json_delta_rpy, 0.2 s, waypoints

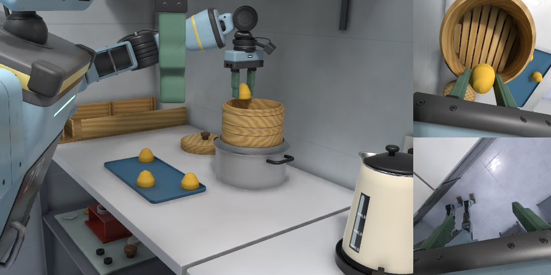R 342 -362 413, 0 0 -100, 0 -100 0, 110. L 560 468 246, 0 0 -100, -85 -53 0, 43. Base. Camera 336 -792 477, 9 96 -28, 100 -9 2

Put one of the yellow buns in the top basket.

{"right": {"position": {"x": 0.2, "y": -0.2, "z": 0.5}, "rotation": {"roll": 0.1, "pitch": 0.2, "yaw": 0.0}}, "left": {"position": {"x": 1.3, "y": 0.0, "z": -29.3}, "rotation": {"roll": 0.1, "pitch": -0.1, "yaw": -0.2}}, "base": {"forward": 0.2, "left": -0.4, "turn_left": 0.0}}
